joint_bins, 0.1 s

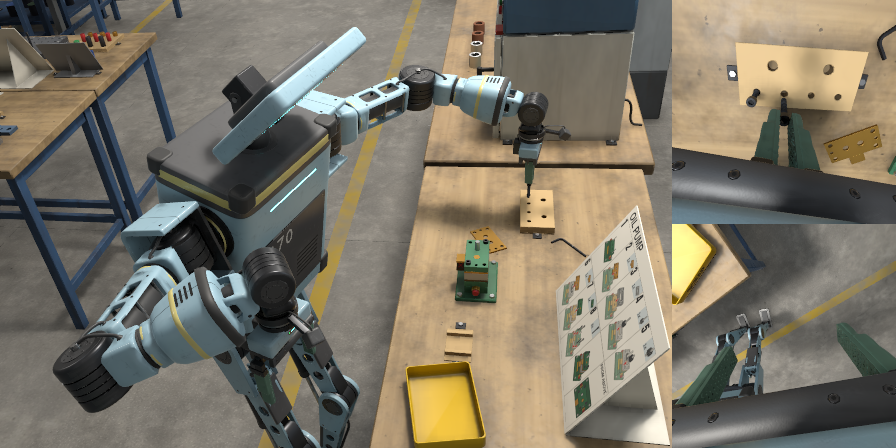R joints 119 74 -83 121 -72 108 -130, 340 -360 321, -1 0 -100, 0 -100 0, 110. L joints 96 78 -95 68 93 -80 0, 410 651 111, 0 -1 -100, 18 -98 1, 11. Torso joints 502. Base. Camera 910 -943 1196, -48 65 -59, 85 52 -11

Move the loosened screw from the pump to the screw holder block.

128 128 128 128 128 128 128 255 127 127 128 126 129 130 128 0 128 128 128 128
